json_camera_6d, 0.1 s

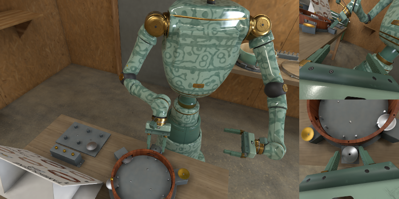R 29 226 859, -11 98 15, -99 -12 10, 57. L 371 198 895, -96 -15 24, 27 -71 65, 110. Base. Camera 1590, 4 -77 -63
{"right": {"position": [0.029, 0.226, 0.859], "rotation": [-0.120, 0.135, -0.984, -0.987, -0.122, 0.104], "gripper": 0.057}, "left": {"position": [0.371, 0.198, 0.895], "rotation": [-0.073, -0.685, -0.725, 0.273, -0.713, 0.646], "gripper": 0.110}, "base": [0.000, 0.000, 0.000]}

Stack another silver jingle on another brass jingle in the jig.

{"right": {"position": [0.029, 0.224, 0.860], "rotation": [-0.133, 0.161, -0.978, -0.986, -0.124, 0.114], "gripper": 0.057}, "left": {"position": [0.371, 0.198, 0.895], "rotation": [-0.073, -0.685, -0.725, 0.273, -0.713, 0.646], "gripper": 0.110}, "base": [0.000, 0.000, 0.000]}
